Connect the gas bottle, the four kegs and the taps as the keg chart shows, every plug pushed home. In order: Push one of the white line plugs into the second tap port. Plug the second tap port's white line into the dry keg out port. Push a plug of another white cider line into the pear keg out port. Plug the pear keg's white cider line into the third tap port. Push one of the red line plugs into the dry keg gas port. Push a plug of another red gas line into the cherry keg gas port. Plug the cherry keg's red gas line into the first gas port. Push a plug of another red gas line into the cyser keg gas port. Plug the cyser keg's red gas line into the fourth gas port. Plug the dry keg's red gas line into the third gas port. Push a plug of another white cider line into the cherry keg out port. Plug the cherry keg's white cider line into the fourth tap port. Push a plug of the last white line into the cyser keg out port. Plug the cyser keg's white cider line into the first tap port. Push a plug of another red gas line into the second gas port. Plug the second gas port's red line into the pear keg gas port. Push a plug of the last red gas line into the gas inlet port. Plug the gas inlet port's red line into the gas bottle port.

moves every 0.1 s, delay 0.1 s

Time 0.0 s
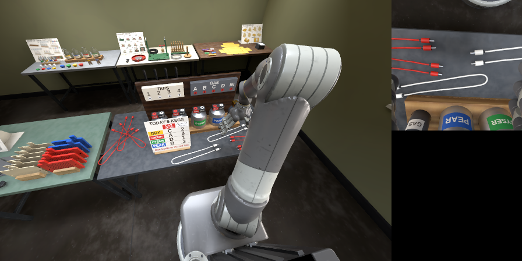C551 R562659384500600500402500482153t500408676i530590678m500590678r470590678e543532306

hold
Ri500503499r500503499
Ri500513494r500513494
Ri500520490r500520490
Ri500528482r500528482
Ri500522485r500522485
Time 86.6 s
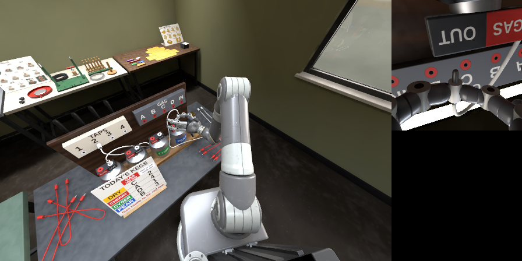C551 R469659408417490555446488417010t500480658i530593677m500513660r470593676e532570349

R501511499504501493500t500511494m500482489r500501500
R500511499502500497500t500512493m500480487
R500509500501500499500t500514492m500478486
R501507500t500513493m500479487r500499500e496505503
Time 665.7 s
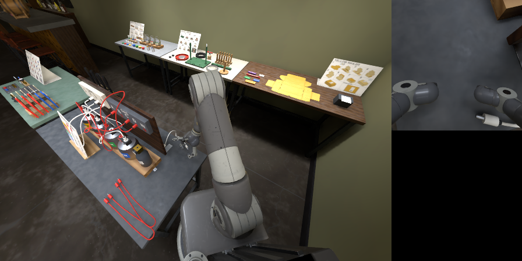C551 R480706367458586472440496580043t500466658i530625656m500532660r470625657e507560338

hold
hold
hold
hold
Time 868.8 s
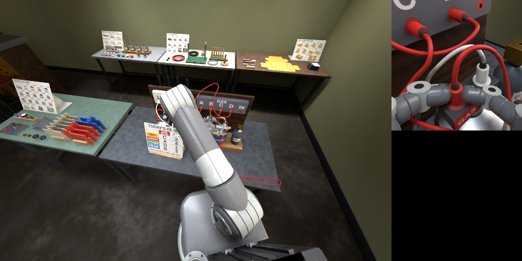C551 R543683418573533559559511420010t500481656i530594676m500515660r470595676e484571336

hold
hold
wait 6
R500500500t500512494i500503499m500480488r500502499
R501498500500500500500t500504497i500515493m500491494r500513493
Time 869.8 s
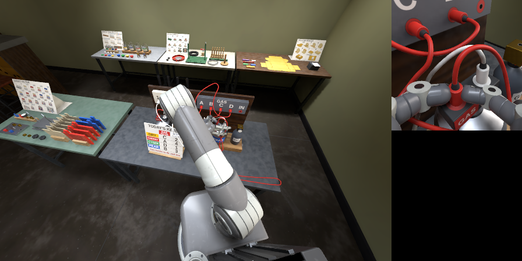C551 R543683418573533559559511420011t500481657i530594676m500515660r470595676e484571335

R501498500t500496500i500521488m500505499r500525485
R501497500t500492501i500521487m500510500r500521487
R500497500t500492502i500516489m500511501r500515489
R500498500499500500500t500492502i500512491r500509493
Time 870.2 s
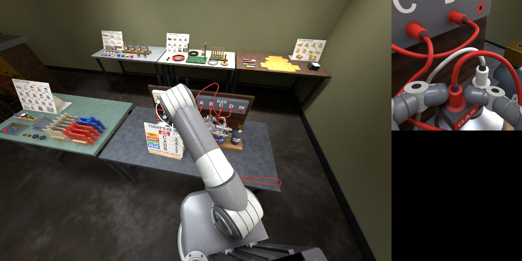C551 R543682417573533560560511421020t500477657i530616664m500520659r470617663e484570335

R498498499m500503500
R495496497
R492491495m500499500
R490485494
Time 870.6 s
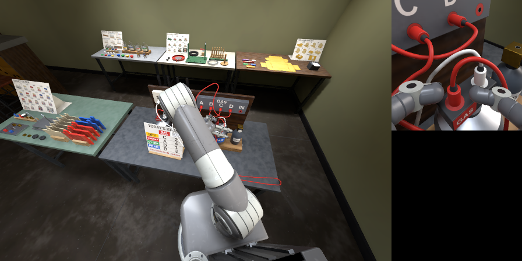C551 R542681416573534560560511421030t500472658i530624657m500525660r470625657e484568334

R489481493
R487478491500501500500t500499500
R483471487
R481466483t500501499
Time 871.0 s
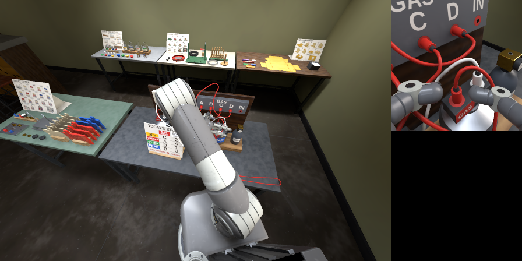C551 R536672412573534559560511420031t500471658i530625657m500525660r470625657e484562328

R485469474497504502500t500502500e512469474
R491477467493509505500e519470477
R500489467488514508500t500502500e523476485
R507501469482519511500e526485497
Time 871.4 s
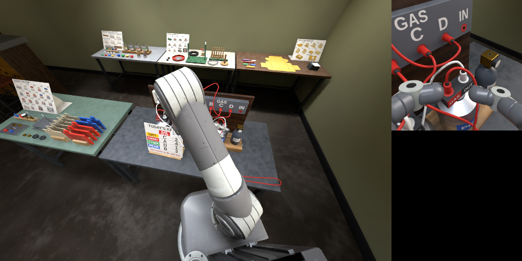C551 R531660398576544547549506413029t500472658i530625657m500525660r470625657e491546315

R514510470480523513500
R520515469482525515500
R527521468488526518500
R533525468493526521500
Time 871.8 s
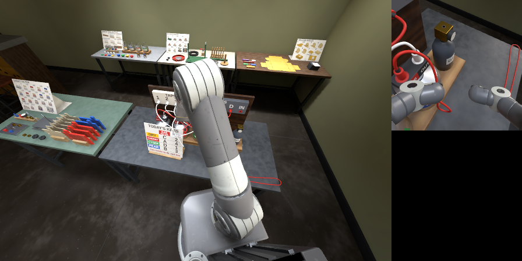C551 R537665385575565511521492403029t500473658i530625657m500525660r470625657e500543317

R539529469500525523500
R542531471506523524500
R543531473511521524500
R542530476513519523500
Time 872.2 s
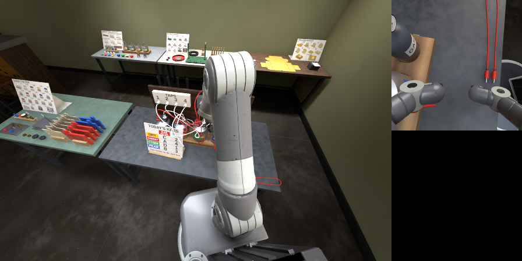C551 R555680370545589492484499401029t500473658i530625657m500525660r470625657e522539318

R537526481513516520500e538494493
R531522485513514516500e535497495
R526519488512512513500e536499496
R524518489510510511500
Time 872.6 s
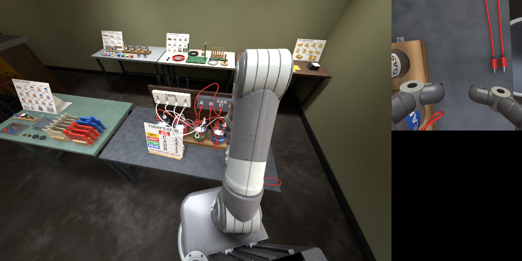C551 R567690364523597501464510407029t500473658i530625657m500525660r470625657e534537316

R522517490509509510500
R520517491509510509500
R520517491509510508500
R521518491509511507500
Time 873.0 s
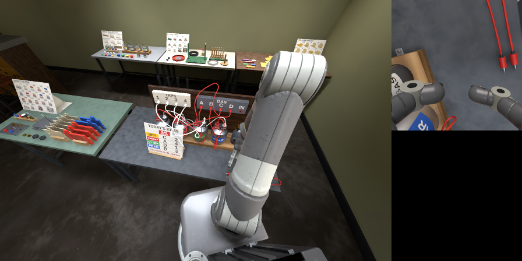C551 R576697360511599512449516416029t500473658i530625657m500525660r470625657e549539315

R522519491509513507500
R525523490511517507500
R529528488513521507500e556523490
R529532488513523505500e549528497
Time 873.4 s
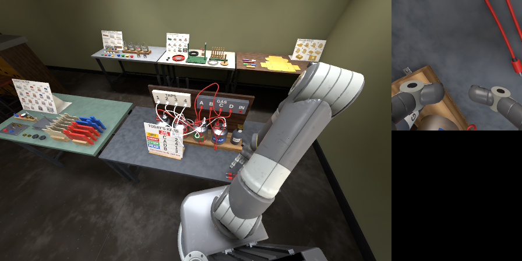C551 R586707356506597525429522433029t500473658i530625657m500525660r470625657e569544312

R526532490512524503500
R518527492509519500500
R510520495505512499500
R504511498502506499500
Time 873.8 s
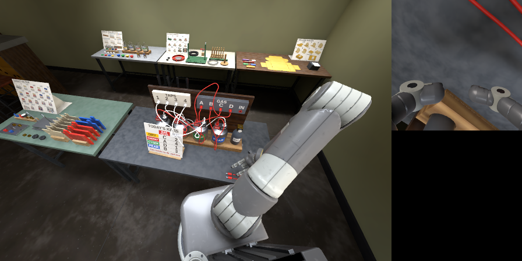C551 R596719353512592536412527461029t500473658i530625657m500525660r470625657e586556313

R501504500501502499500
hold
R500500499
R500501499
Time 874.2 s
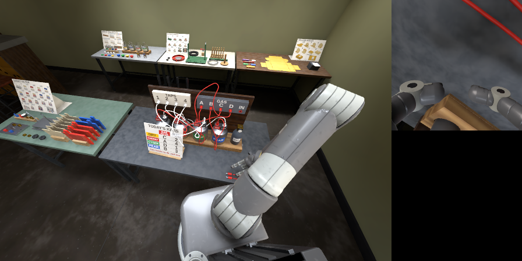C551 R597721353515592537411528465029t500473658i530625657m500525660r470625657e587559316

R500509500
R499518500
R499520501
R499516500e511516505
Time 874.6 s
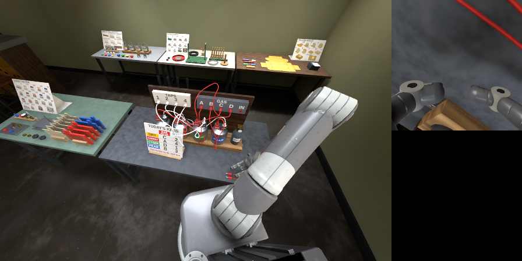C551 R597727352514592537411528465029t500473658i530625657m500525660r470625657e590565319

R500511500501500500500e509512502
R500507500e505508503
R500505502
R501502506
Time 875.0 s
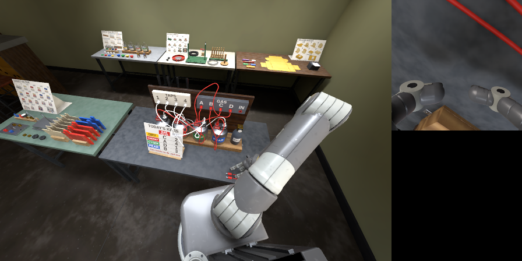C551 R597731353514591538411529465029t500473658i530625657m500525660r470625657e592569320

R502501509
R502500513
R502500515
R502500514
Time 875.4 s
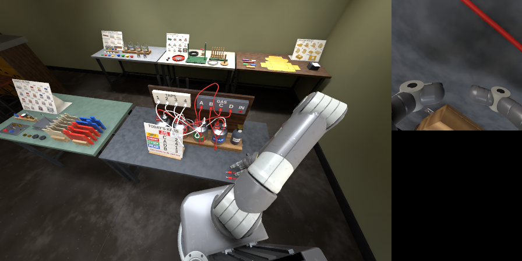C551 R598731358514591538411528465029t500473658i530625657m500525660r470625657e591570322

R503499511
R501499507
R500498503
R500497497
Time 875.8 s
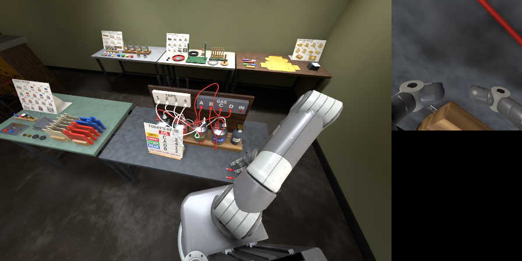C551 R598731362514591538411528465029t500473658i530625657m500525660r470625657e590570324

R499490493
R499481492
R499473494e492474481
R499468495e489471478
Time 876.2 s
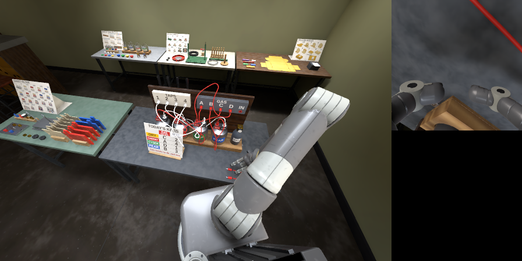C551 R598725359515591538411529465029t500473658i530625657m500525660r470625657e588565321

R499478497e491479485
R499492499e497493495
hold
hold
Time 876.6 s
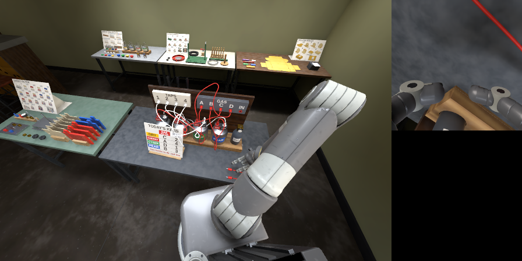C551 R598717358515591538411529465029t500473658i530625657m500525660r470625657e585556315

R498494498499505502500t500499500m500501500
R494488496499511504500
R489490497499519505500
R486497499499526506500
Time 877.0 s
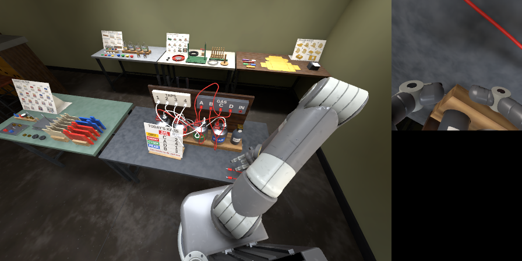C551 R596714357515592535406525476030t500472658i530625657m500525660r470625657e583554314

R485504501499530506500
R486508501499531505500e478504523
R487511500500531504500
R488512499501531502500
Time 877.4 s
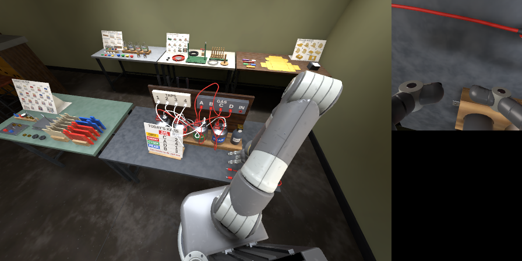C551 R590716357521594527403516520031t500472658i530625657m500526660r470625657e574553321

R490512497501531501500
R490511496501531502500
R491510494502531503500e486508515
R492509492502531503500e492508511
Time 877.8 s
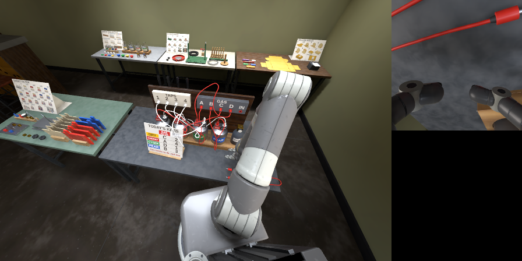C551 R586721355528594517424512564031t500472658i530625657m500526660r470625657e565557331

R491508491503530503500
R490507490503530504500
R488505487502531505500
R486503486502531505500
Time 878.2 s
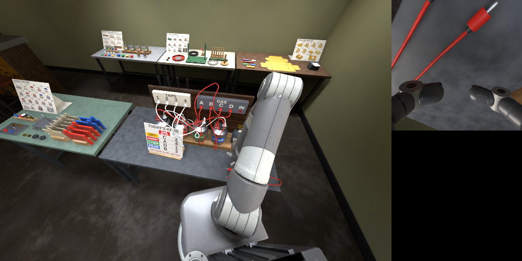C551 R581725351529596507462505592031t500472658i530625657m500526660r470625657e563560335

R483501485502530505500e498498499
R480499483502530505500
R476498480501531504500
R472498479500530503500
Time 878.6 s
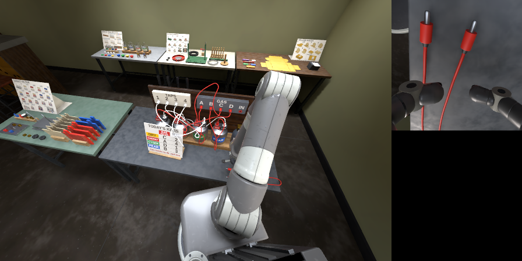C551 R573725343523597498509500600031t500472658i530625657m500526660r470625657e560559335

R473500481500528501500e491499503
R477504482500525500500
R486510487499516500500
R493513493499506500500
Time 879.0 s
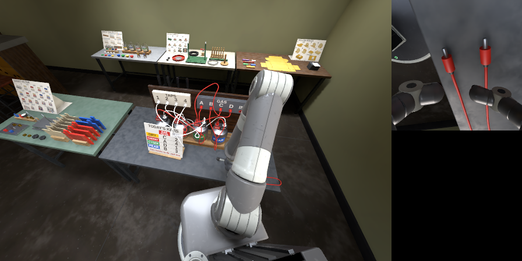C551 R562726335519598490548499588031t500472658i530625657m500526660r470625657e556559337

R498509496
hold
hold
hold
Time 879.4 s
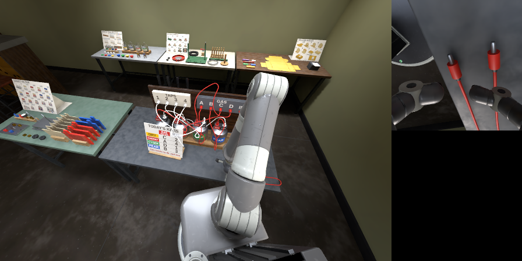C551 R561729334519598489550500587031t500472658i530625657m500526660r470625657e556563340

R500506500499500499500
R501513499
R502515499499499498500
R503514498499498498500
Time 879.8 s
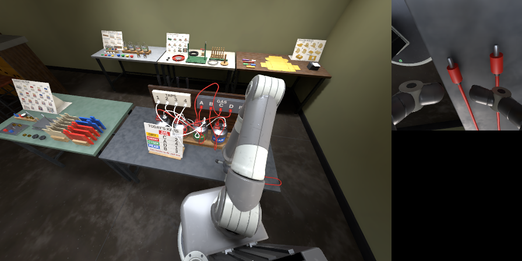C551 R562732333520597488550501587031t500472658i530625657m500526660r470625657e556566342

R502514498
R502514499500500499500e510516506
R503513499e511515505
R503511498e509512504
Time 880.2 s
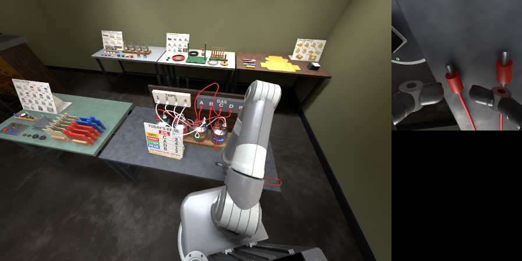C551 R563738333522597487549501587031t500472658i530625657m500526660r470625657e558573346

R501509499
R500507500
R500504500i500499500
Rt500504500i500499501m500496500
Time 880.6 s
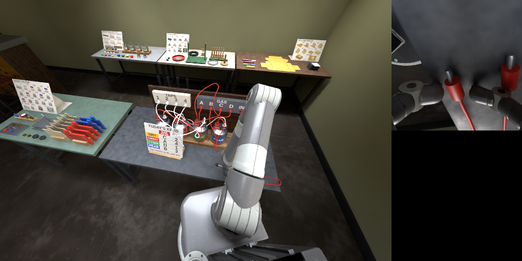C551 R563742333523597488549499587030t500472657i530626656m500525660r470625657e562577347

Rt500505500m500495500
R500503500
Ri500498502m500496501
Rt500502501m500496501
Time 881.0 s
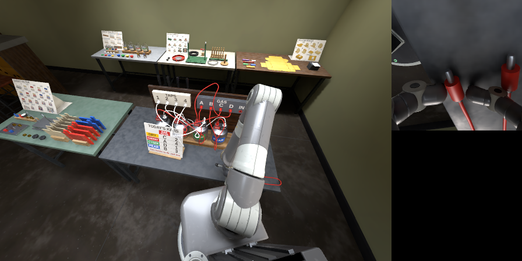C551 R563742333523597488549499587021t500476657i530627655m500521659r470625657e562577347

Rt500502501m500496501
Rt500503501m500496501
Rt500501500m500497499
Rt500505497i500495504m500489494r500497503
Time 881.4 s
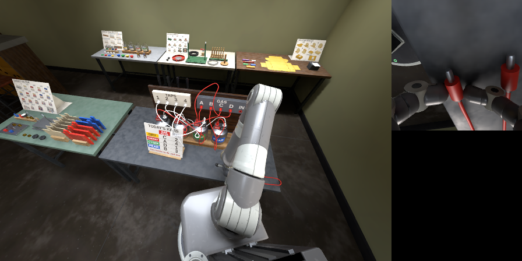C551 R563742333523597488549499587016t500478657i530626656m500518660r470625657e562577347

Rt500510494i500491507m500481489r500493506
Rt500512493i500492507m500480487r500492506
R500503499t500514494m500480489r500492506
Ri500493506r500492506
